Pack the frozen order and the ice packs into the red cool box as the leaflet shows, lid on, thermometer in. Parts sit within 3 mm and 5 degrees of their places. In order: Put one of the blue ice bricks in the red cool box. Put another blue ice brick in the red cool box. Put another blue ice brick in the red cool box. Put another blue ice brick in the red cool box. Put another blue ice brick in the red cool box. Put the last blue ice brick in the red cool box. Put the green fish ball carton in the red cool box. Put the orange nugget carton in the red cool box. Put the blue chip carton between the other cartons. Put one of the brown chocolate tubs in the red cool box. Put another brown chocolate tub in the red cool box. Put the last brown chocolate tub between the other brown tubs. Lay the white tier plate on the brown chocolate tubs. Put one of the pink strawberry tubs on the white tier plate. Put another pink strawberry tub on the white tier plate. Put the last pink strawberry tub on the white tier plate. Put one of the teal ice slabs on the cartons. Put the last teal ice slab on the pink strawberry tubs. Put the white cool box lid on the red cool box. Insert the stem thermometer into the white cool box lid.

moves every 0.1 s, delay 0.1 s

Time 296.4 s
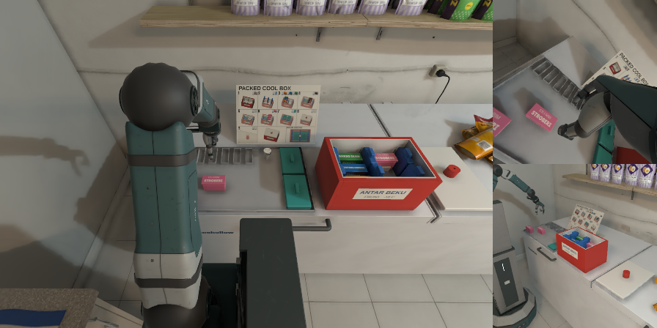C548 R468659408499599483502517599039t515509625i515584626m506543574e471546319 E410548

R495548499
R495550499500500500500
R496548499
R497543499
R498533500501500500500
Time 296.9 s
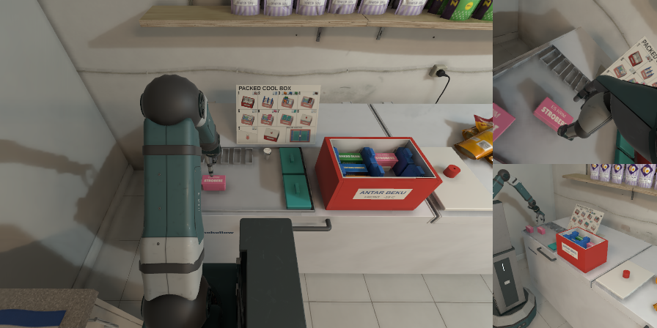C548 R466684407499598482501518598040t515509625i515585626m506543574e470557333 E410548

R499522500
R500511499
hold
hold
hold
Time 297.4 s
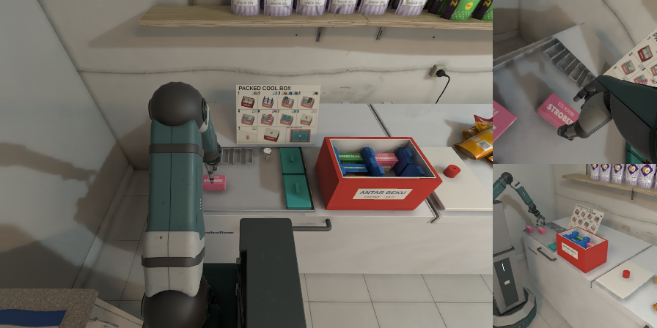C548 R465692407499599483501517599040t515509625i515585626m506543574e470563338 E410548

hold
hold
R499500500
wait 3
R500506500
R500513500
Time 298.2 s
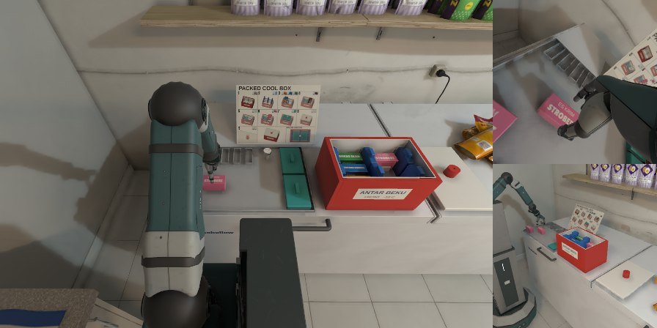C548 R465692407499599483501517599040t515509625i515585626m506543574e470563338 E410548

R500518500
R500519500
R500517500500500500500
R500515499
R500509500
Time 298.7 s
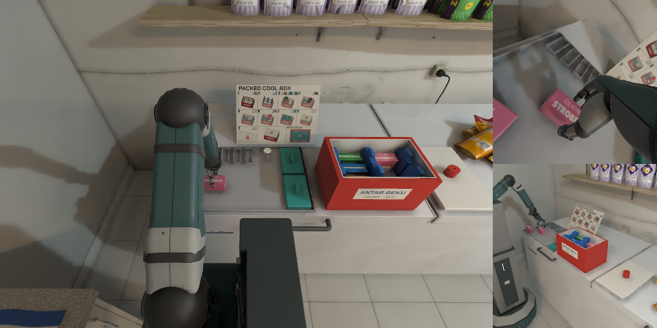C548 R465701407499599483501517599040t515509625i515585626m506543574e470569343 E410548

R500503500
hold
hold
hold
hold
hold
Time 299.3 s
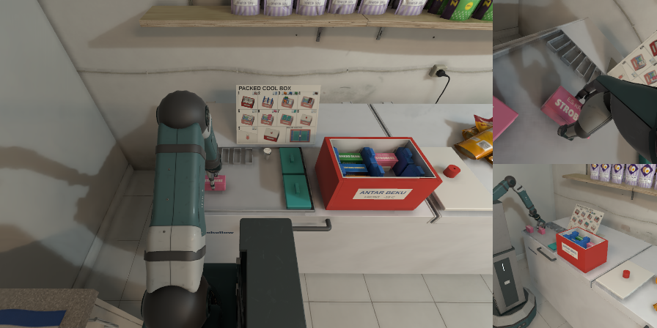C548 R465703407499599483501517599040t515509625i515585626m506543574e470570344 E410548

Rt500512500i500489500
hold
Rt500511500i500489500
Rt500499500i500499500
Rt501506499i501492499m500500498
Rt501514497i502484497m500500497
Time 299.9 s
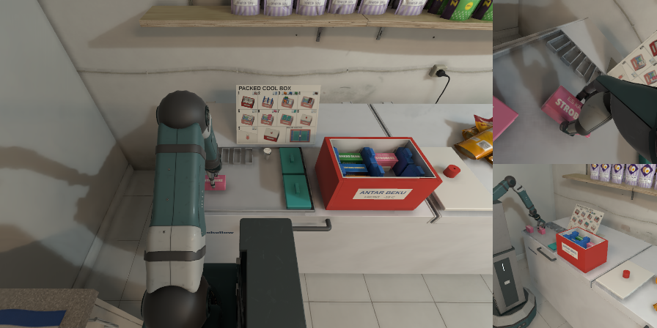C548 R465703407499599483501517599028t515517625i515576626m506543574e470570344 E410548

Rt502519496i503481495m500500497
Rm500500497
R500496500t501521495i502477494m500500497
R500489500m500500497
R500480500m500500497
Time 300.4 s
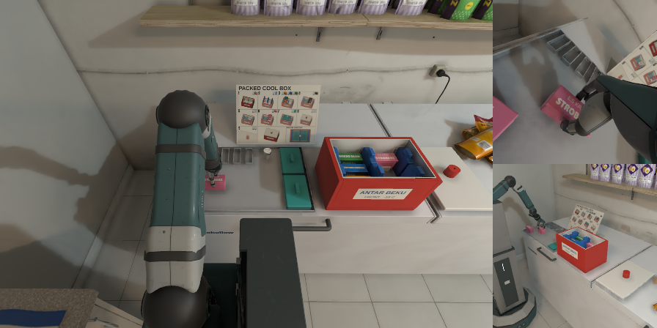C548 R465702407499599483501517599024t515520624i515575625m506543569e470570343 E410548

R500471499
R499462498m500500497
R499454495
R499451491m500500497
R498451487
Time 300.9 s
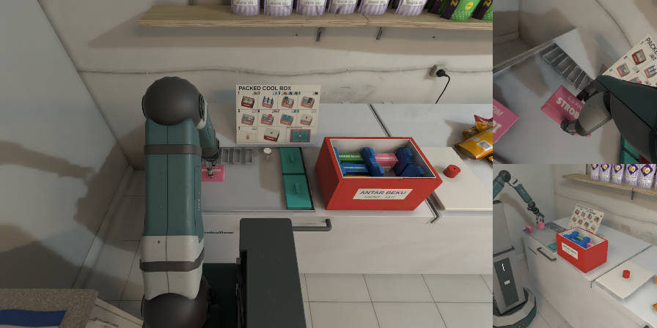C548 R465683406499599483501517599024t515520624i514575625m506543565e470558334 E410548

R497452485
R497452484m500501499
R497453484499499500500
R497456484
R497464487
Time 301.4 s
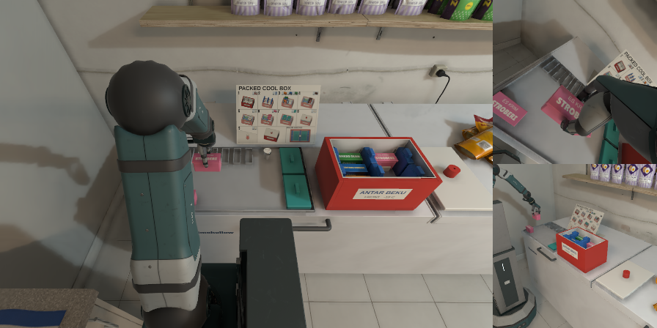C548 R464658398499599483500517599025t515520624i514575625m506544563e469543315 E410548

R498474491
R499485495
R499494499
hold
hold
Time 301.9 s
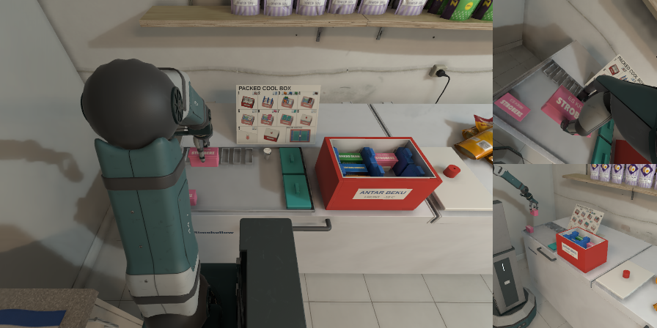C548 R463648394498599483500517599025t515520624i514575625m506544563e469538305 E410548

hold
R500499499 B499500500
B494500500
B488500500
Rt500519496m500501500 B481500500
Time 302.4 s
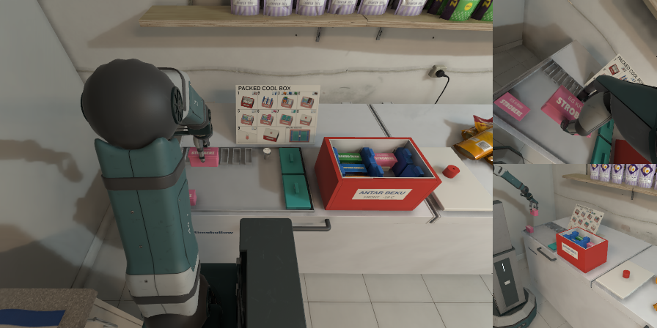C548 R463648394499598483500517598025t515520624i514575625m506544563e469538305 E410548

B475500499
B468500499
B462500499
B457500499
B452500499
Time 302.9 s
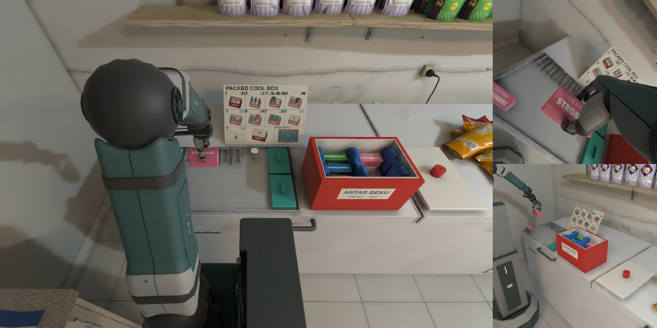C548 R463648394499598483500517598025t514520624i514575625m506545563e467538305 E410548

B447500499
B442500499
B439500499
B435500499
B432500498
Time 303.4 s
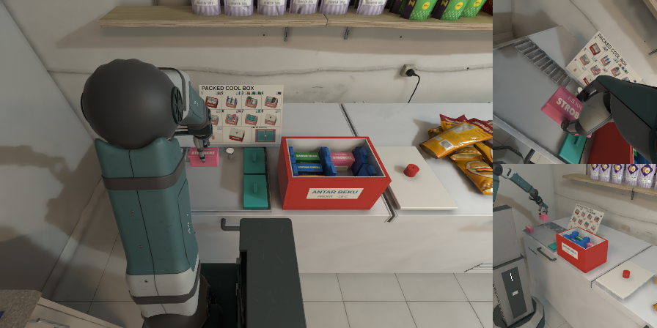C548 R463648394499598483500517598025t514520624i514575625m506545563e466538305 E410548

B430500498
B428500498
B427500498
B426500498
B426500499
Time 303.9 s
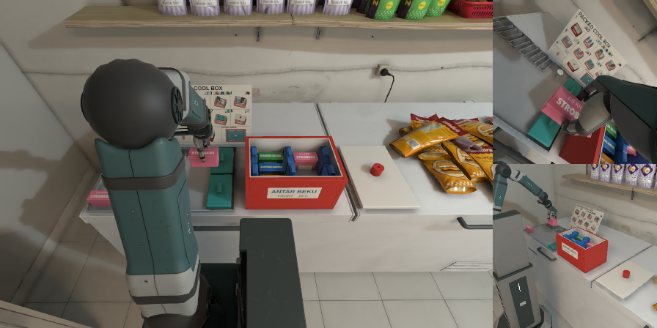C548 R463648394499598483500517598025t514520624i514575625m506545563e465538305 E410548

B426500499
B428500498
B430500498
B432500499
B434500499
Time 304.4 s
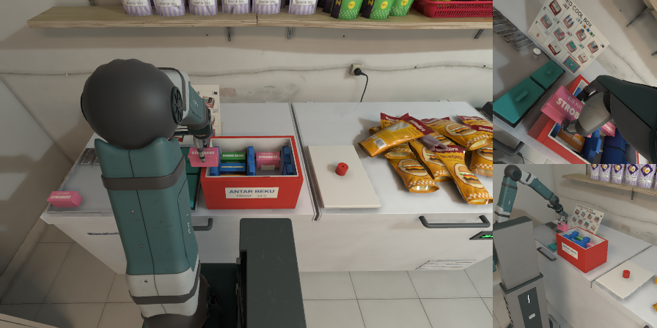C548 R463648394498598483500517598025t514520624i514575625m506545563e465538305 E410548

B438500499
B442500498
B447500499
B452500499
B457500499
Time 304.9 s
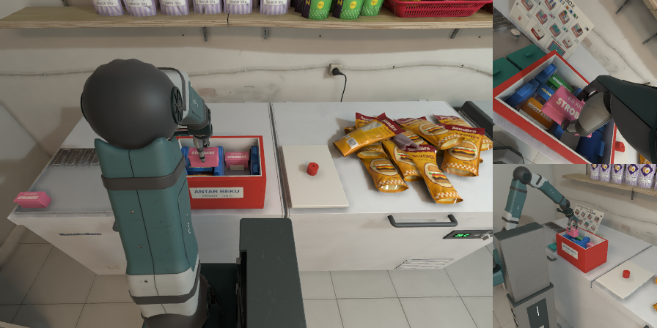C548 R463648394498598483500517598025t514520624i514575625m506545563e466538305 E410548

B462500499
B467500499
B473500499
B480500500
B487500500
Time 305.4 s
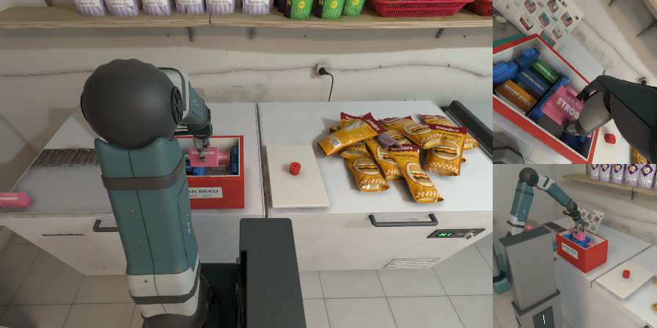C548 R463648394498598483500517598025t514520624i514575625m506545563e468538305 E410548

B494500500
hold
hold
R504504501501500499500
R509508502502500499500
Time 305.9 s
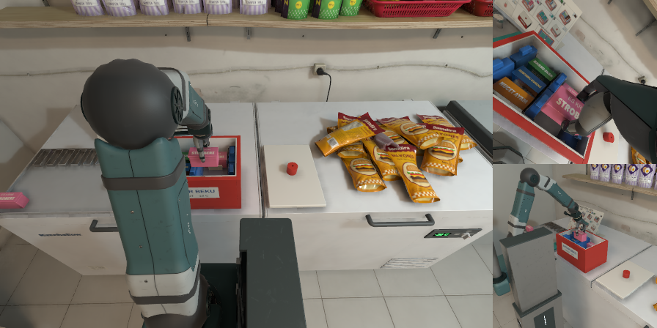C548 R463649394499599483500517599025t514520624i514575625m506545563e470538305 E410548

R509513502502500499500
R507516502
R505515501499500499500
R503512501
R501507500
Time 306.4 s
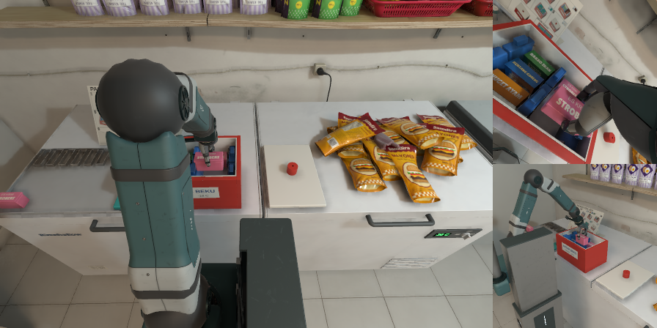C548 R467656395500599484500516599025t514520624i514575625m506545563e470540309 E410548

R500502500
hold
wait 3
R501499500
hold
hold
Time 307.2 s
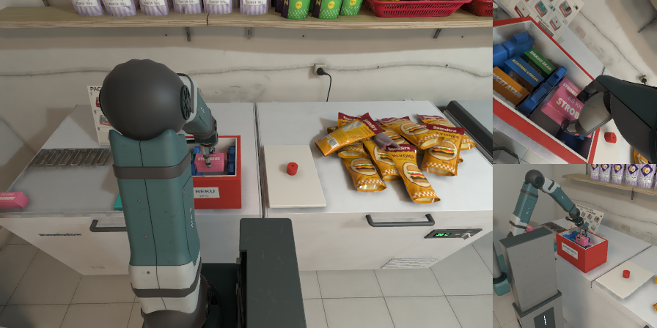C548 R467657395500599484500516599025t514520624i514575625m506545563e470541310 E410548

hold
R500507501498500500500
R501514502495501500500
R501518503493501500500
R501519502492501500500
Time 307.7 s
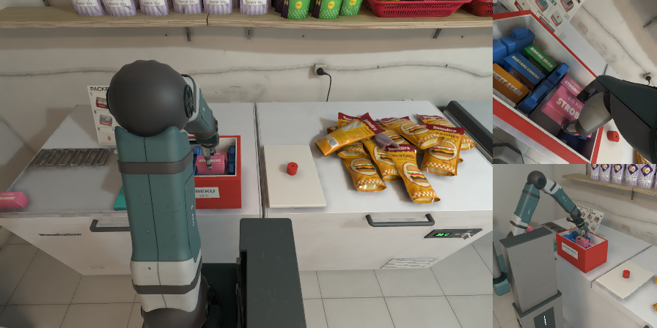C548 R467661396500598479501521598025t514520624i514575625m506545563e470542314 E410548

R501521500494501500500
R500524498497500500500
R500525496499500500500
R500523495
R500519497
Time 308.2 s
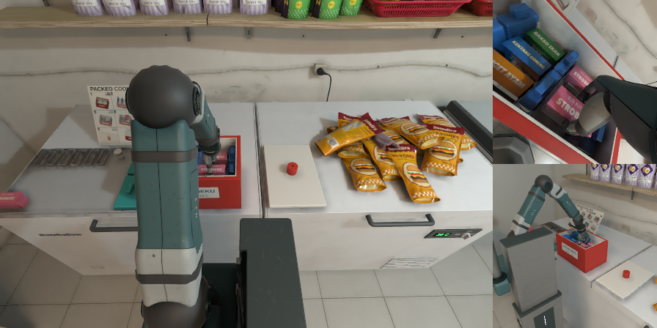C548 R467674395499596471501529596025t514520624i514575625m506545563e471548323 E410548

R500515499
R500514500
R500513499
R500512500
R501510500
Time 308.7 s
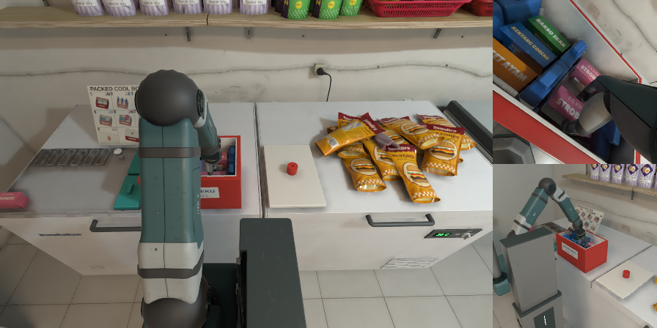C548 R467682394499596472501528596025t514520624i514575625m506545563e471552328 E410548

R501506500
hold
hold
R500500500500500500500
hold
hold
hold
R500500500500500500500
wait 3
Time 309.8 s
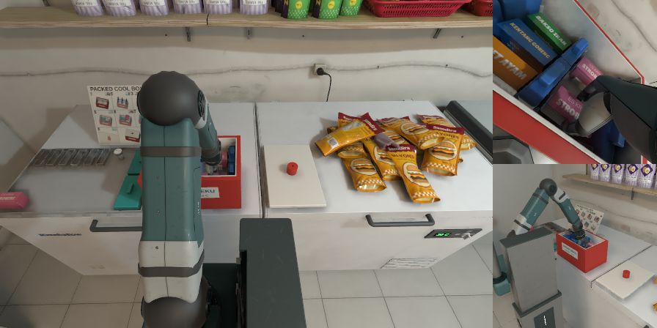C548 R467684394499596473501527596026t514519624i515574625m506545563e471554329 E410548

Rt501515497i502485497
Rt500504500i501495500
Rt500499500i500501500
Rt500497500i500503500
Rt500496500i499506500m500500501
Rt501495500i500507500m500499505
Ri500508500m500498507
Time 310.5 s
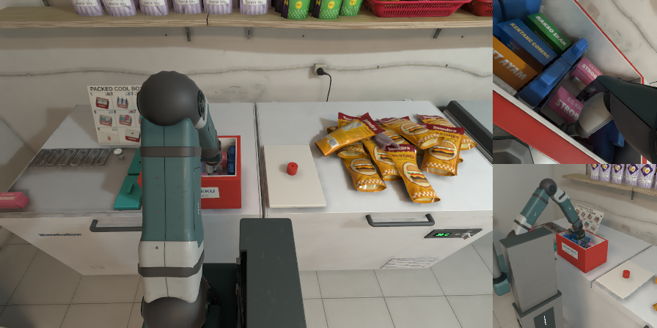C548 R467683395499596473501527596032t514514624i514577625m506545564e471554329 E410548

Rt502497500i501503500m500498508
R500498500m500500506
R500493499499500500500i500499500
R501485499m500501502
R501474500499500500500
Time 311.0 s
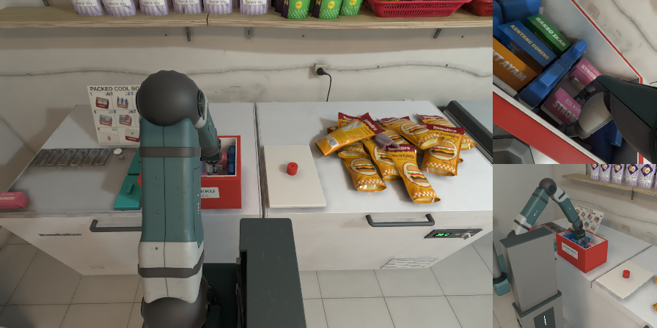C548 R467682394499596472501528596036t516512624i515582625m506544573e471553329 E410548

R500463502t500499500m500500501
R500455503
R499453503t499501500
R494461501502500500500
R487473497505500501500
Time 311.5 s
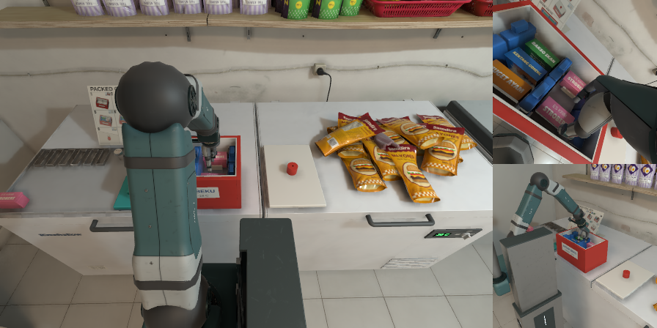C548 R467660396499596472501528596036t515511624i515582625m506544574e471545317 E410548

R477485490509501503500
R470493485513501504500
R465496483515501506500
R465496484514500507500
R472497487511500506500
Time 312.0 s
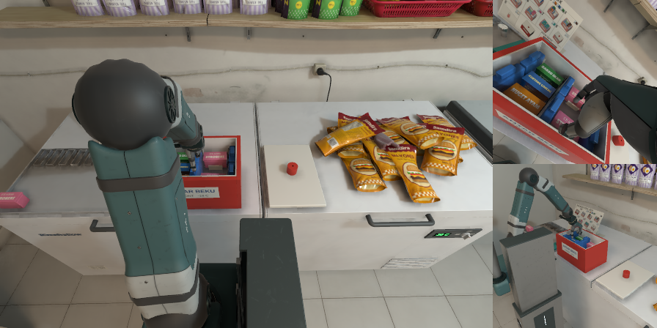C548 R453654390492599493501507600036t515512624i515582625m506544574e467538304 E410548

R480499491507500504500
R489500495503500502500
R495500499501500501500
hold
hold
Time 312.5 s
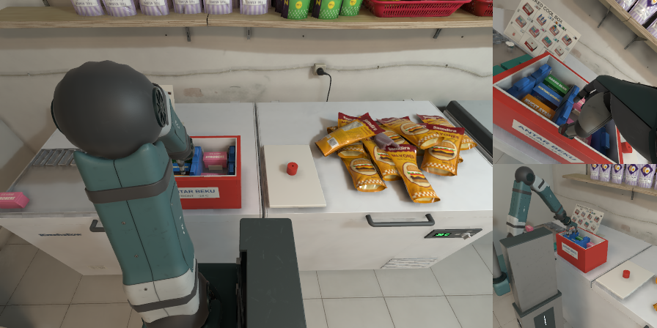C548 R446653387487599502501498600036t515512624i515582625m506544574e466536300 E410548

hold
hold
B502500500
B506500500
B512500500
B519500501
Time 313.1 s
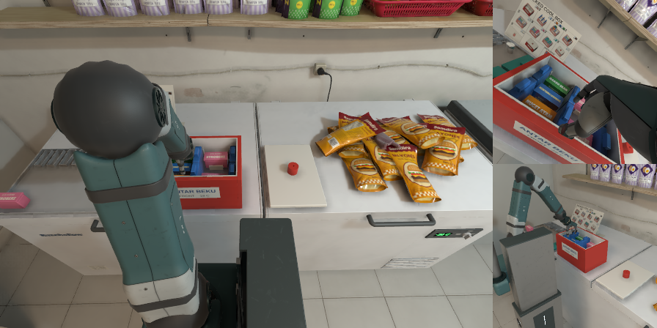C548 R446653387487599502501498600036t515512624i515582625m506544574e466536300 E410548

B526500501
B532500501
B537500501
B542500501
B548500501
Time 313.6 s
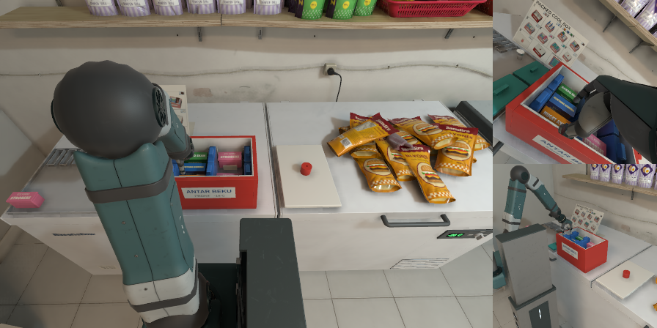C548 R446653387487599502501498600036t515512624i515582625m506544574e468536300 E410548

B553500501
B557500501
B561500501
B564500501
B567500502
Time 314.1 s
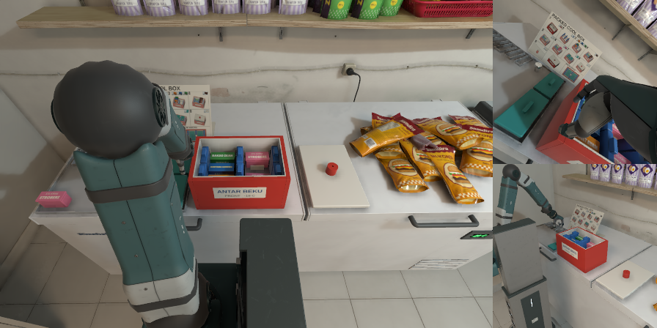C548 R446653387487599502501498600036t515512624i515582625m506544574e469536300 E410548

B570500502
B572500502
B573500501
B573500502
B574500502
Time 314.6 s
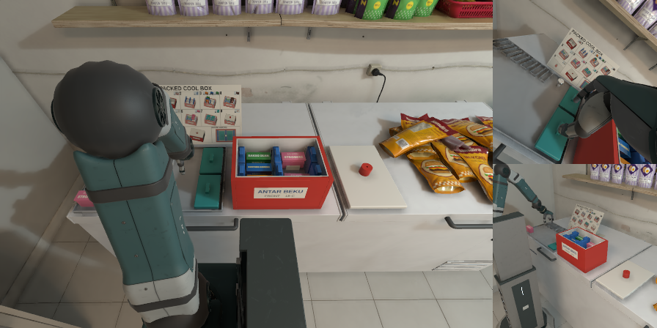C548 R446653387487599502501498600036t515512624i515582625m506544574e470536300 E410548

B574500502
B573500501
B571500501
B569500501
B566500502
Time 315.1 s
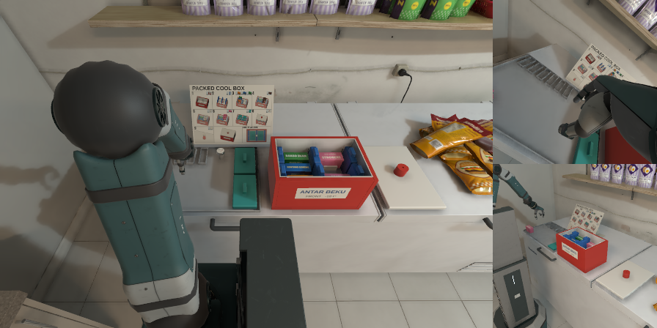C548 R446653387487599502501498600036t515512624i515582625m506544574e470536300 E410548

B564500502
B560500502
B556500501
B552500501
B547500501
